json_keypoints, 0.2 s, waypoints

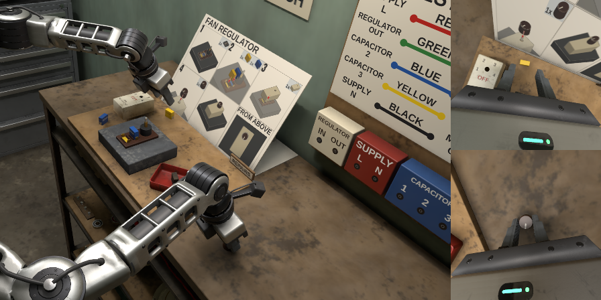R 612 -346 28, 38 1 -93, 4 -100 0, 27. L 667 116 99, 48 16 -86, 31 -95 0, 42. Camera 236 -784 707, 47 63 -61, 85 -51 13
{"right": {"points": [566.6, -347.1, 138.7, 611.2, -322.0, 27.6, 613.1, -369.3, 27.7]}, "left": {"points": [609.4, 97.0, 202.5, 677.0, 86.7, 99.1, 657.9, 145.6, 99.3]}}

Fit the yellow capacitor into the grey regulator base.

{"right": {"points": [566.5, -347.5, 138.8, 611.3, -327.3, 27.8, 612.8, -364.6, 27.9]}, "left": {"points": [610.0, 99.7, 197.5, 677.8, 89.9, 94.2, 658.4, 148.8, 94.6]}}
